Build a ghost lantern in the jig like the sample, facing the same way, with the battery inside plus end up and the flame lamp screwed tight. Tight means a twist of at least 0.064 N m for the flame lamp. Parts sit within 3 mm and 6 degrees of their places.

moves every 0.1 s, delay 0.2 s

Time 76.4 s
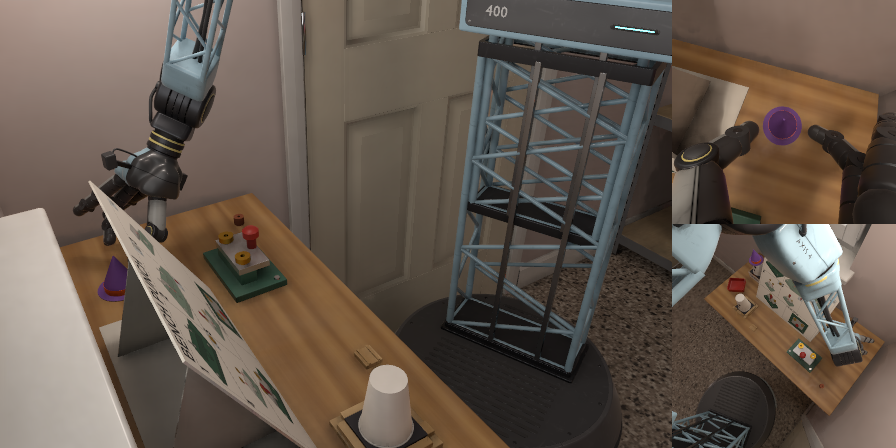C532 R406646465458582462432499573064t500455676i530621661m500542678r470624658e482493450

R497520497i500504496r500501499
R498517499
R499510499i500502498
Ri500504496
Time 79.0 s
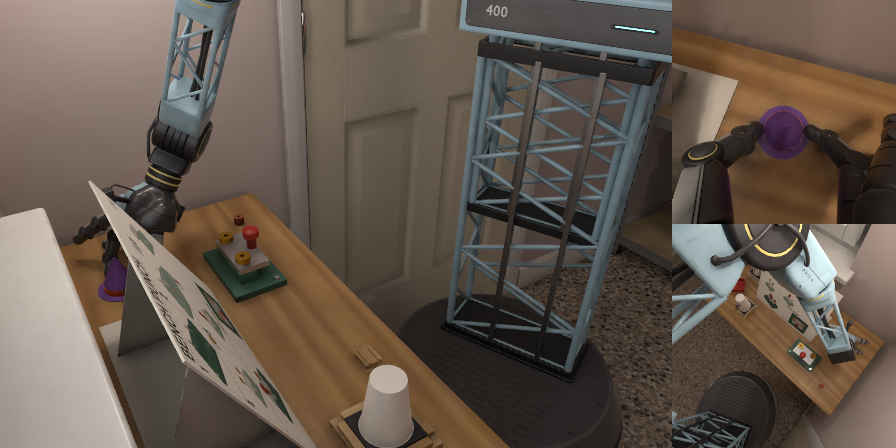C532 R404660463457582462432499574051t500462676i530624657m500536679r470623658e480505450

Ri500495505m500496498r500498501
Ri500494505r500499501
Ri500498502
hold
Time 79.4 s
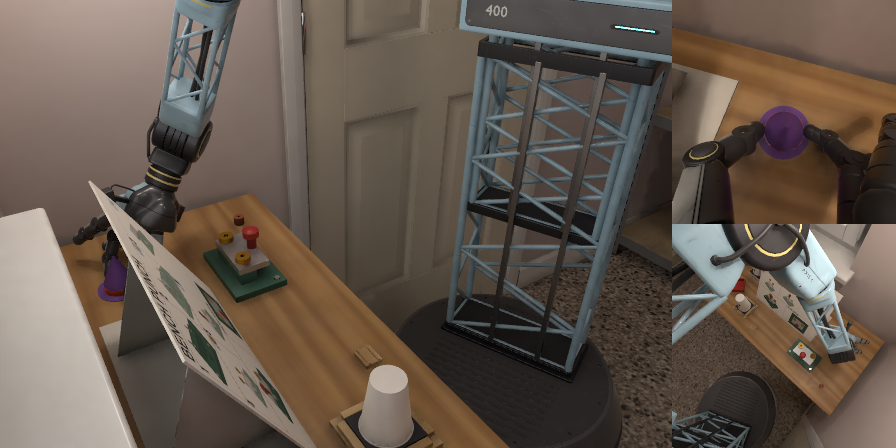C532 R404660463457582462432499574051t500462676i530623659m500537678r470619662e480505450

R501499500m500495499r500501499
R501491500t500504499i500499500m500492498r500498502
R501481501t500505499i500496503r500496503
R507471510502500501500i500496503m500493499r500495504
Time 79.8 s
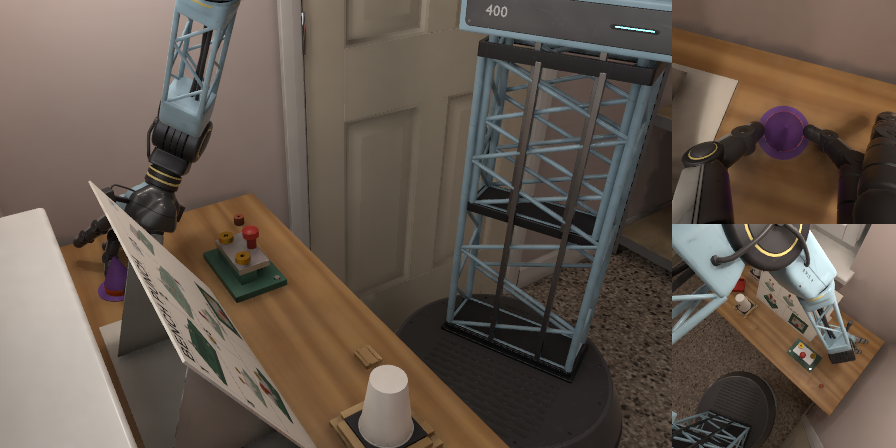C532 R404660463457582462432499574051t500462676i530620662m500536678r470620661e480505450

R516467521504500501500i500499501r500496503e509470493
R528467528505501501500r500499501e512468490
R536469530505501501500i500501499e514469488
R544470523505501501500
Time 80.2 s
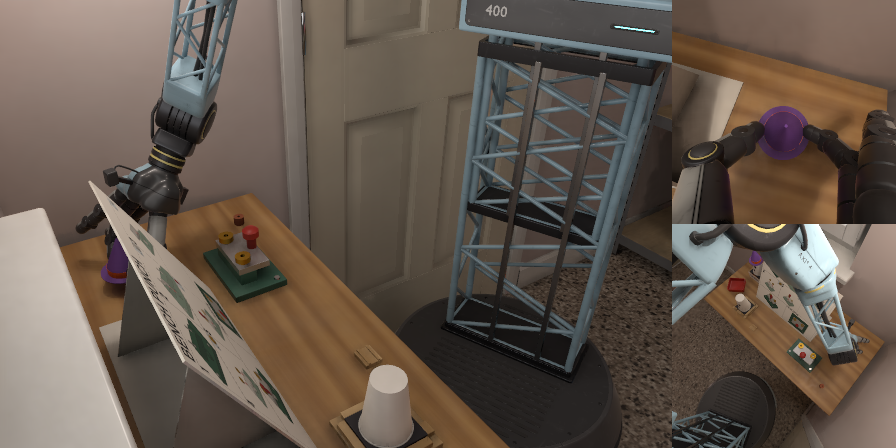C532 R407650467456583464432496574051t500462676i530612668m500536678r470613667e482496449

R548470514505500501500
R551472499504500500500i500497502r500499500e525468478
R551475486e529469474
R549479474501500498500i500496503r500499501e532471473
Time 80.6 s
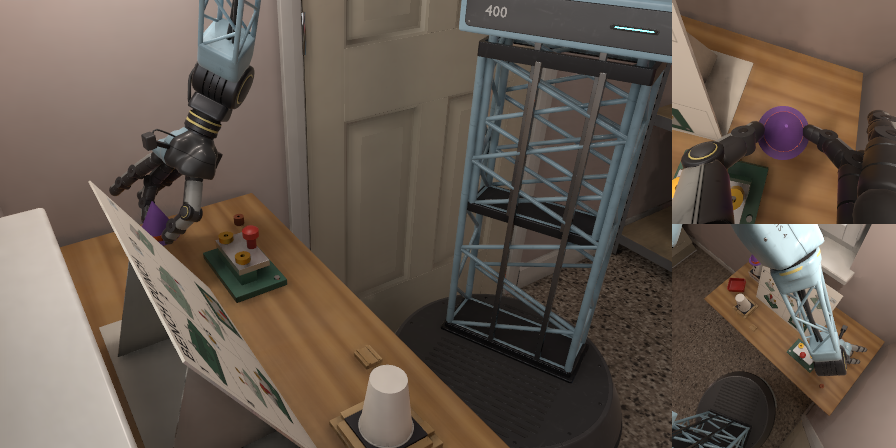C532 R424638476455584471433490574051t500462676i530613667m500536678r470613667e489483443

R547481468501499498500r500495503e533473475
R545485463500498498500e534476474
R544488459499498498500i500501499r500500499e535480474
R542493456499498498500e537485472
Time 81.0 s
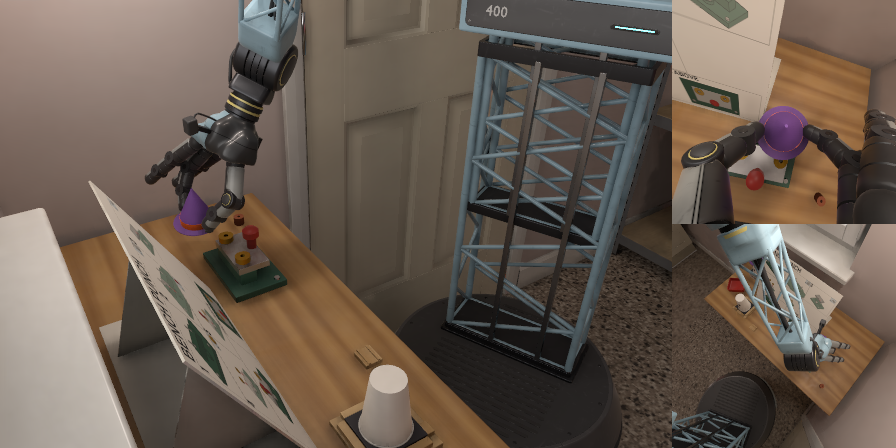C532 R444629467456585472433489573051t500462676i530609669m500536678r470612668e501472432

R541496454499498499500e538488472
R539500454500497500500i500498501e538493472
R538502452500496500500e539497472
R537504451499496500500e539500472
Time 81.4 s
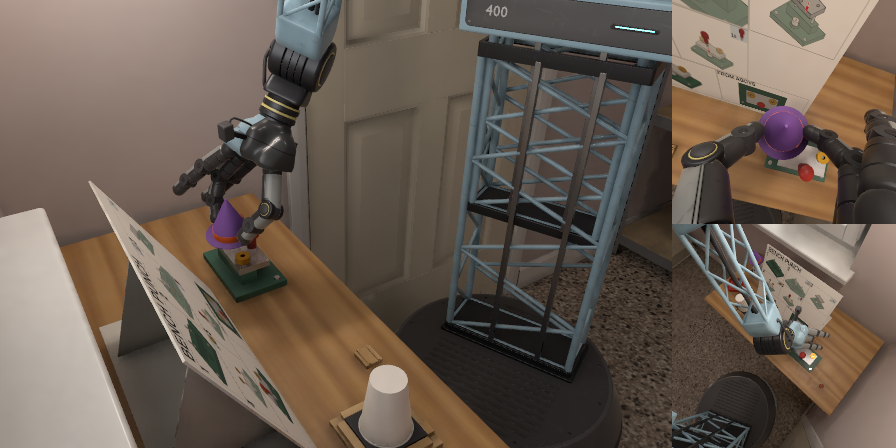C532 R461625450458586471431491572051t500462676i530610669m500536678r470606672e516465421

R537506451499496501500i500497502e540502473
R537507452498496501500e539504475
R537506452498495501500e540503477
R537504453498494500500e540501480
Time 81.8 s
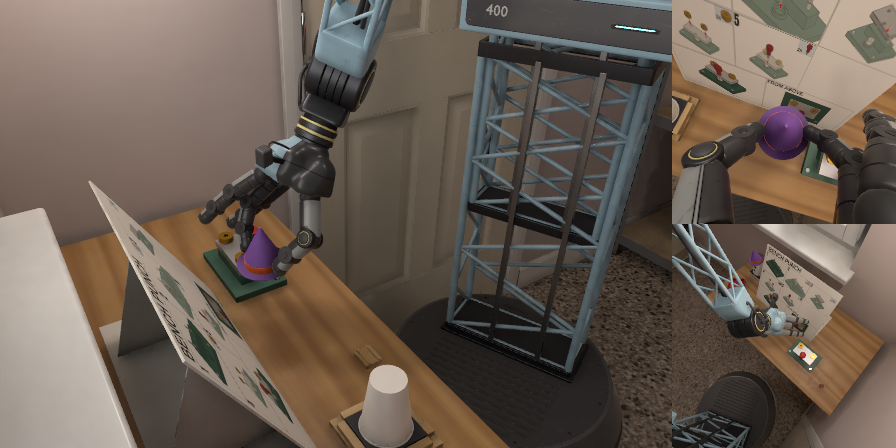C532 R476627431459586468427491568051t500462676i530607670m500536678r470606672e532464409

R538502453498494500500e540499483
R539501454497494500500e538496486
R540499454497494499500e536494490
R541498456497493499500e534493493
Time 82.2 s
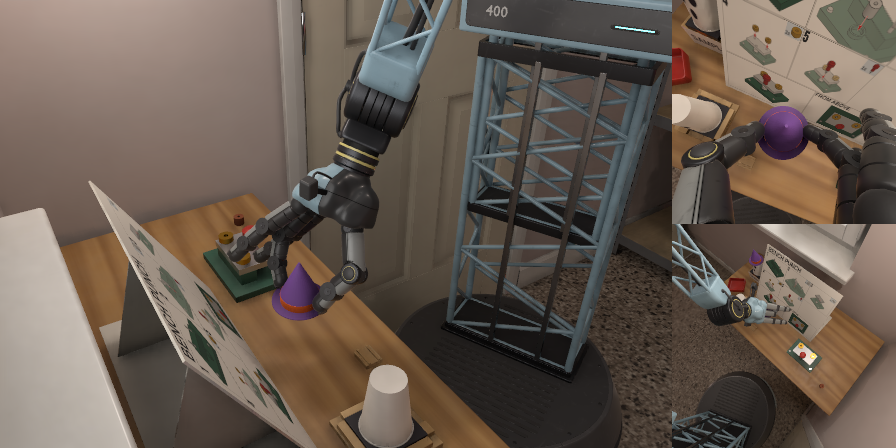C532 R491629412461585463423492563051t500462676i530605672m500536678r470606672e548465400

R541497457496493499500e532493494
R538500462496493499500e527497494
R533503466496494498500e521501494
R523507477e514505494
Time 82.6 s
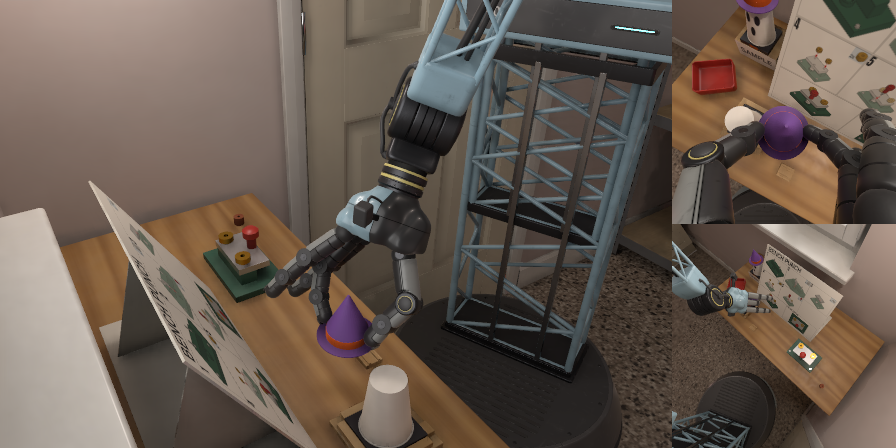C532 R507628394465583457417495556051t500462676i530605672m500536678r470606672e562463397

R514509486498497499500
R506507495
R501504498
hold
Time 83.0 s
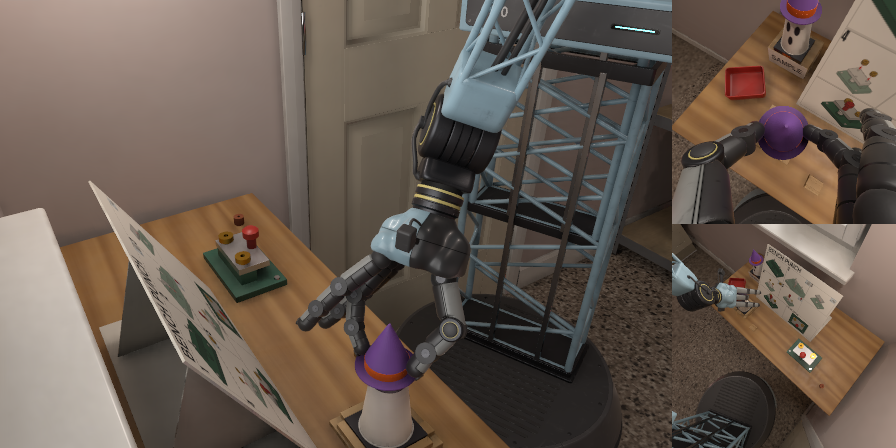C532 R517630383469582452414498551051t500462676i530605672m500536678r470606672e569464394

R500500500
hold
hold
R500506500501500500500
R501512501
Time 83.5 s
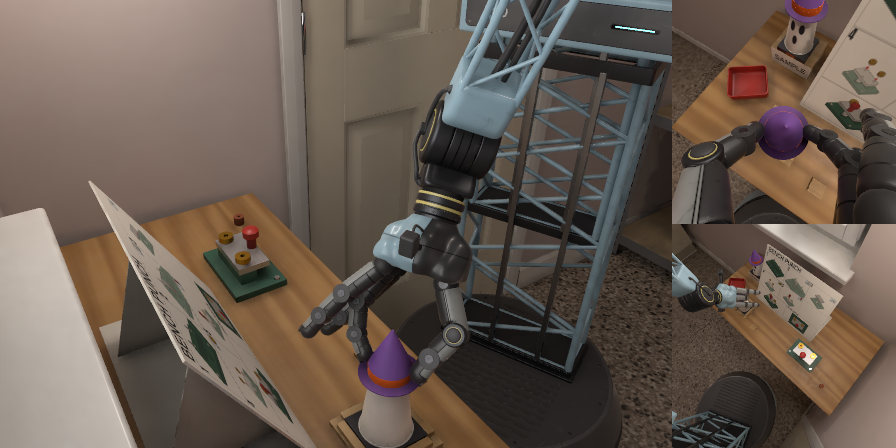C532 R517631382470582451414499550051t500462676i530605672m500536678r470606672e568466394

R501514501501499499500
R500510501t500504499m500495499r500505497
R500505500t500501500m500498500r500502499
R500502500500501500500t500499500m500501500r500499500
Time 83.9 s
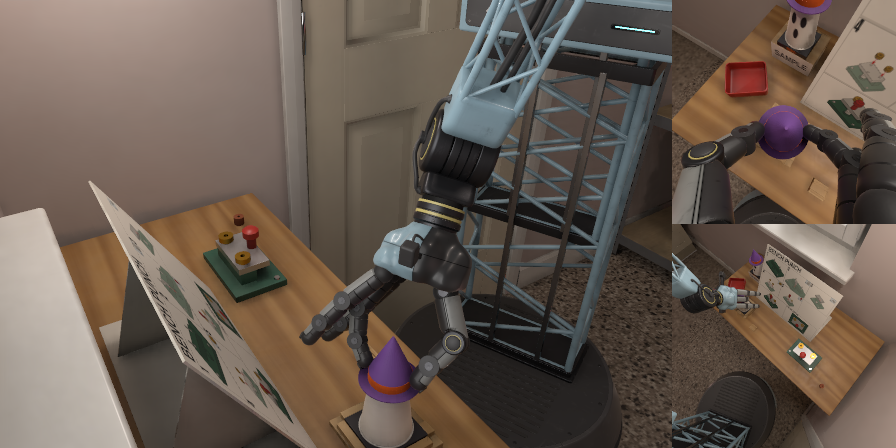C532 R518635383471582452413498550051t500462676i530605672m500536678r470606672e567469393

R501501500r500499501
Rt500499500m500501500
Rt500498500
R500500500500499500500t500496500i500501499m500503500
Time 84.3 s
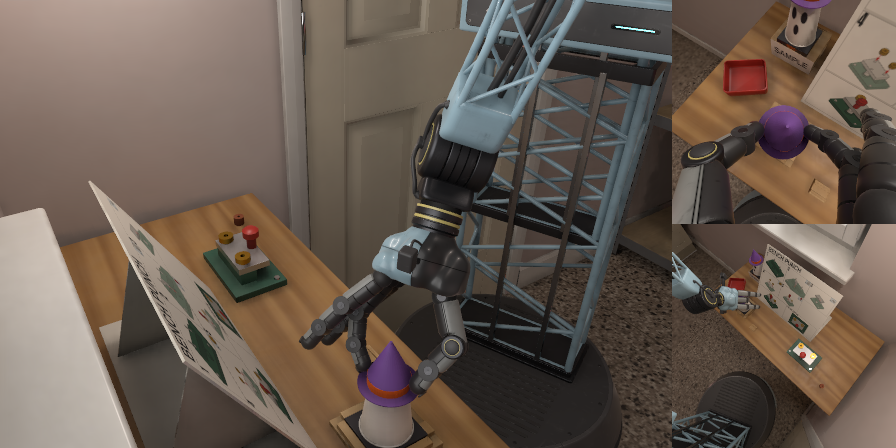C532 R517636383470583452414498550053t500461676i530605672m500537678r470606672e567470392

R500500500t500493500i500507495m500508500r500507496
Rt500491500i500513491m500512500r500511492
Rt500492500i500514490m500509500r500512491
Ri500511491m500504500r500508494
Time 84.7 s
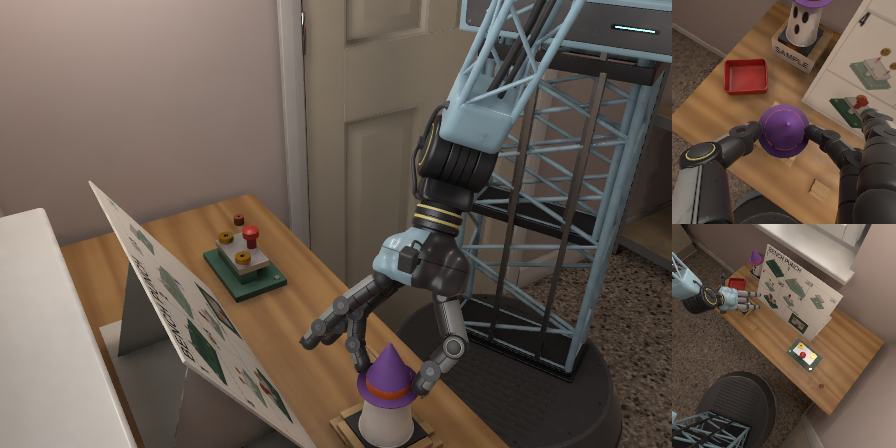C532 R518636383471583452413498550059t500458676i530607670m500540678r470608670e567470392

Rt500498500i500507494m500499500r500505496
R501494502t500496500i500505496m500502500r500505495
R502486504t500493500m500506500r500505495e507487504
R503476506t500490500i500501499m500509500
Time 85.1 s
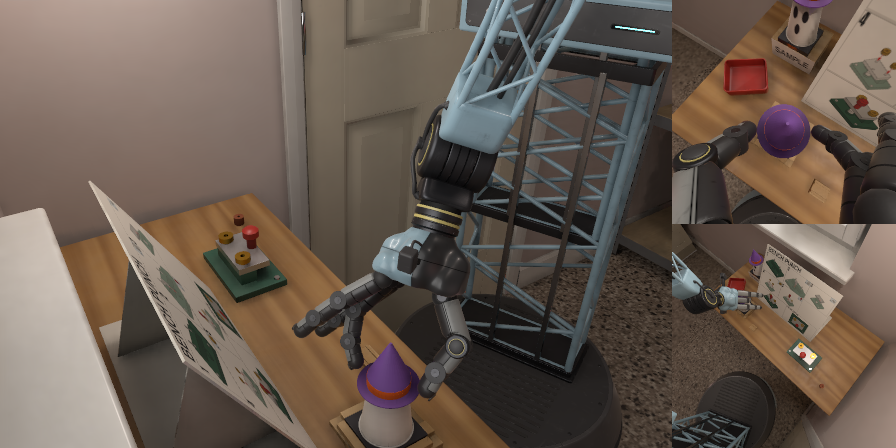C532 R518636383471583452413498550074t500451676i530621659m500548678r470618663e567470392

R505468507m500508500
R504460508r500505496
R505455509i500503497e508453525
R505456509i500505496r500505496e510453527
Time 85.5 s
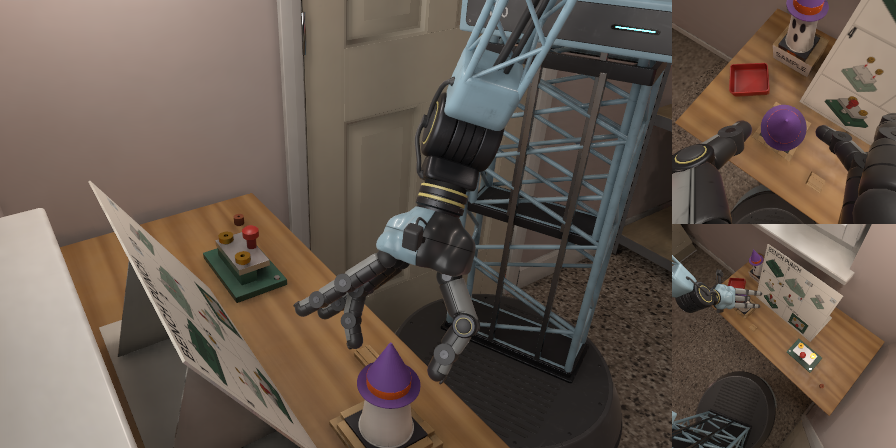C532 R519628385471583452413498550090t500442676i530623659m500556678r470618663e569462396

R504460507t500499500r500504496e509457527
R503468505i500502498
R501475503r500503497
R502486502r500505496
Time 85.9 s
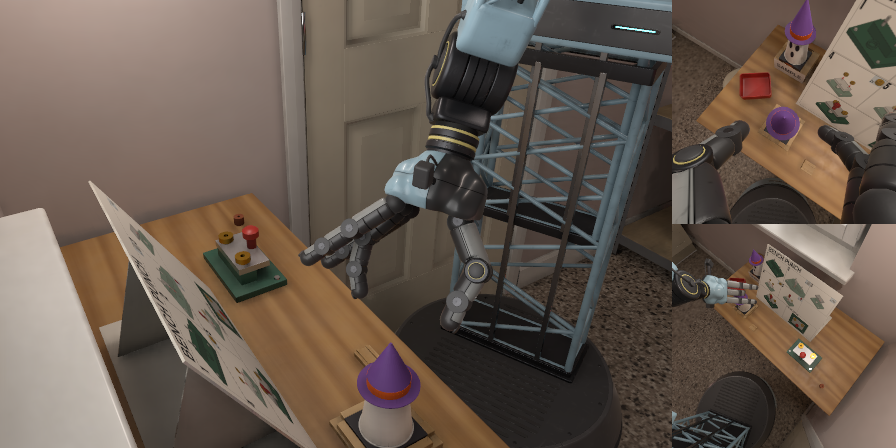C532 R521611388471583452413498549094t500441676i530624657m500558678r470622659e572444406

R501493500
R500499500r500502498
hold
hold
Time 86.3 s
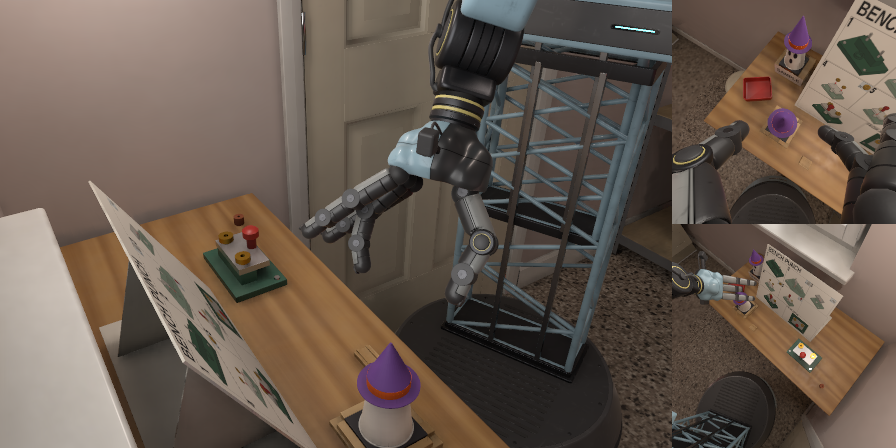C532 R522604389471583452413498549094t500440676i530625657m500558678r470625657e573436412

hold
hold
hold
hold
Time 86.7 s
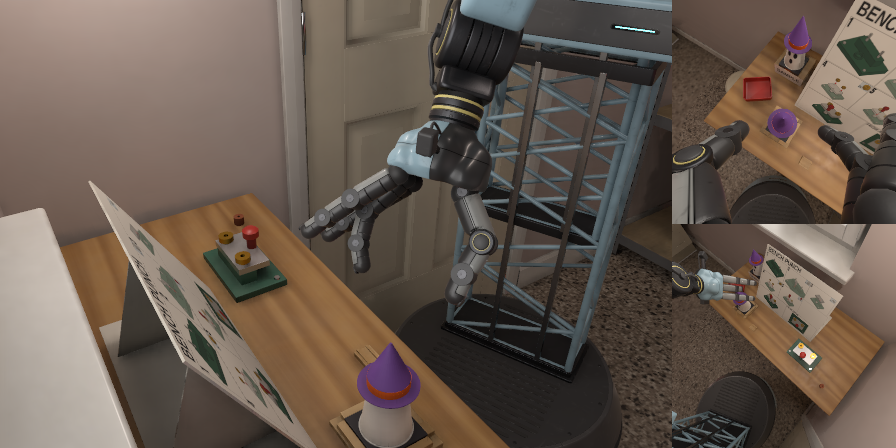C532 R521604389471583452413498549094t500440676i530625657m500558678r470625657e573436412

hold
hold
hold
hold
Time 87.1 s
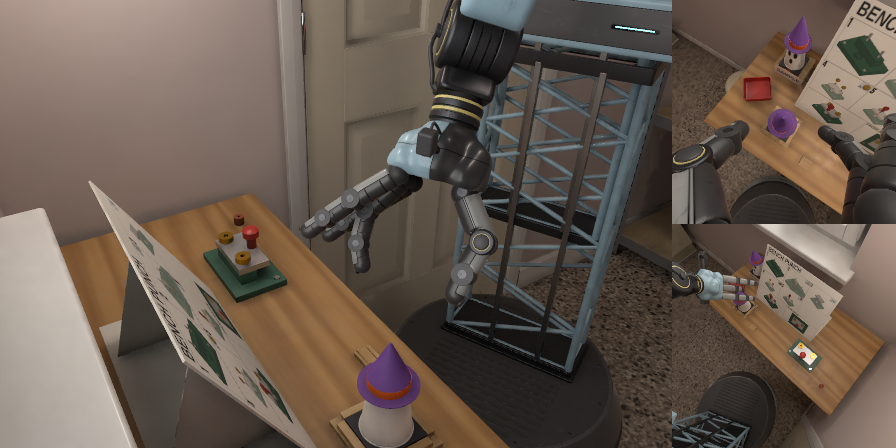C532 R521604389471583452413498549094t500440676i530625657m500558678r470625657e573436412

done
